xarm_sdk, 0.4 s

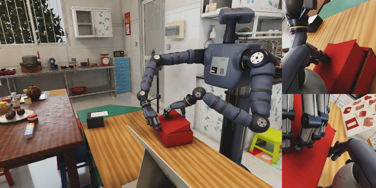R 566 -41 796, -7 22 -97, 17 96 21, 65, tips 15 7 124, 24 87 125, 6 87 125, -10 40 66, -21 39 59. L 445 -17 843, 10 -13 -99, -62 77 -17, 94, tips 16 9 123, 20 -98 127, 4 -102 125, -12 -103 122, -28 -101 104. Base. Camera 1054 768 1299, -42 -86 -29, -89 45 -3
right.set_servo_cartesian([565.9, -40.6, 796.0, 168.1, -6.0, 171.1])
right.set_gripper_position(576)
right.move_thumb(15.3, 6.7, 124.1)
right.move_index(23.6, 86.9, 125.2)
right.move_middle(6.3, 86.7, 125.4)
right.move_ring(-9.8, 39.9, 65.8)
right.move_little(-21.0, 38.8, 59.3)
left.set_servo_cartesian([444.7, -17.4, 843.1, -170.2, -0.2, -141.0])
left.set_gripper_position(836)
left.move_thumb(15.8, 9.1, 123.3)
left.move_index(20.3, -98.2, 126.5)
left.move_middle(3.8, -102.5, 125.3)
left.move_ring(-12.2, -103.2, 121.9)
left.move_little(-27.8, -101.3, 104.0)
base.move(0.0, 0.0, 0.0)

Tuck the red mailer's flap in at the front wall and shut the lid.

right.set_servo_cartesian([565.9, -40.4, 795.8, 168.0, -6.0, 171.3])
right.set_gripper_position(579)
right.move_thumb(15.5, 6.6, 124.1)
right.move_index(24.6, 87.6, 125.7)
right.move_middle(6.3, 87.3, 125.4)
right.move_ring(-10.7, 40.0, 66.2)
right.move_little(-20.8, 38.8, 58.4)
left.set_servo_cartesian([435.9, -17.6, 836.2, -179.2, -0.1, -142.3])
left.set_gripper_position(845)
left.move_thumb(10.3, 6.6, 122.3)
left.move_index(22.0, -101.1, 126.0)
left.move_middle(3.8, -105.4, 125.3)
left.move_ring(-12.2, -106.1, 121.9)
left.move_little(-27.8, -104.2, 102.0)
